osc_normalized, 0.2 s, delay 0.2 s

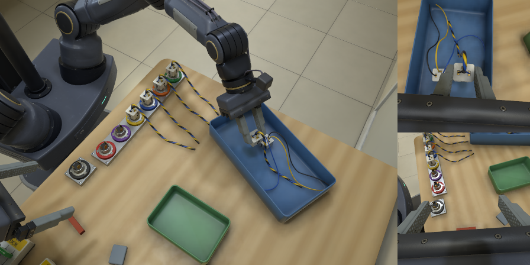R 405 -356 204, 29 69 -66, 91 -41 -2, 110. L 713 -40 93, 49 -35 -80, -58 -82 0, 31. Camera 731 -457 741, -19 49 -85, 93 36 0

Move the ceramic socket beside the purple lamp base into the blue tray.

[0.000, 0.000, 0.000, 0.000, 0.000, 0.000, -1.00, -0.008, -0.016, -0.151, 0.000, 0.000, -0.007, 1.00]
